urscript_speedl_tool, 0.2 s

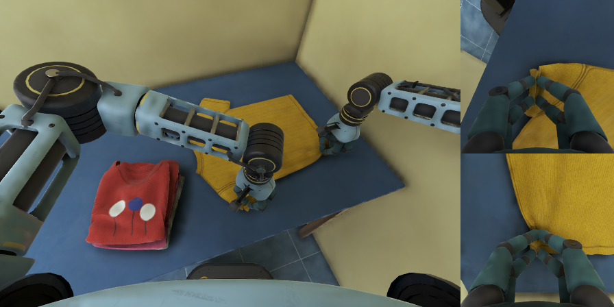R 314 515 365, 0 100 0, -32 0 95, 0, tips 18 -3 131, 19 6 131, -19 7 132, -19 -8 132. L 56 497 195, 0 100 0, -79 0 61, 0, tips 19 6 131, 19 -10 131, -19 -12 131, -19 3 131. Base. Head 0 56. Camera 536, 0 83 56, 100 0 0

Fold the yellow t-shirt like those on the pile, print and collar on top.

speedl(in_tool([0.003, 0.012, -0.027, 0.06, 0.00, 0.01]), a=5) # right
rq_move(255) # right
set_thumb([0.000, 0.000, 0.000]) # right
set_index([0.000, 0.000, 0.000]) # right
set_middle([0.000, 0.000, 0.000]) # right
set_ring([0.000, 0.000, 0.000]) # right
speedl(in_tool([-0.024, 0.038, -0.088, 0.01, 0.02, 0.28]), a=5) # left
rq_move(255) # left
set_thumb([0.000, 0.000, 0.000]) # left
set_index([0.000, 0.000, 0.000]) # left
set_middle([0.000, 0.000, 0.000]) # left
set_ring([0.000, 0.000, 0.000]) # left
set_base([0.000, 0.000, 0.00])
set_head([0.00, 0.00])
